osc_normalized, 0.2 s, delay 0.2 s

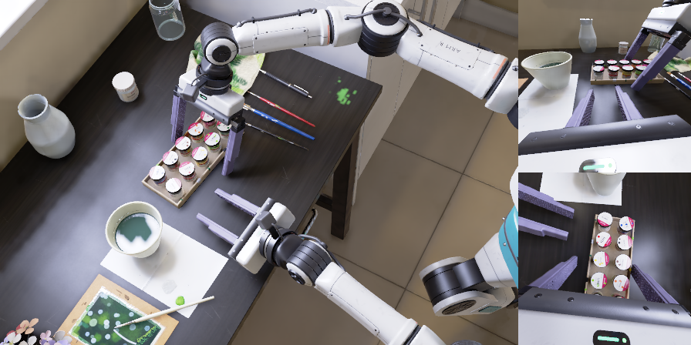R 650 -429 18, 33 26 -91, 62 -79 0, 128. L 655 -295 21, 54 -76 -36, -77 -61 15, 50. Camera 616 277 1138, -5 -49 -87, -97 25 -8

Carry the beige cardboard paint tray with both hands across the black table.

[-0.047, -0.076, -0.003, -0.066, 0.065, 0.013, -0.99, 0.000, 0.000, 0.000, 0.000, 0.000, 0.000, 0.22]
